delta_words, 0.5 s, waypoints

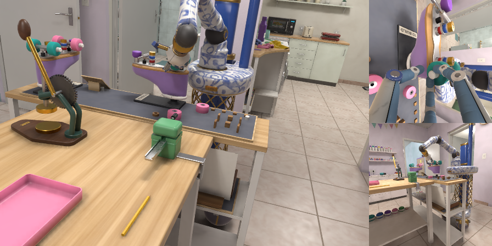R -20 249 1190, -15 55 83, 65 -58 50, 20, tips 0 -23 146, 16 5 148, -13 6 148. Base. Camera 1246, 4 39 92, 100 -10 0

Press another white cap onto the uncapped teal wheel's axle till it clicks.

R right 1 away 3 close 15t500500500i494499498m507500498 B500500500
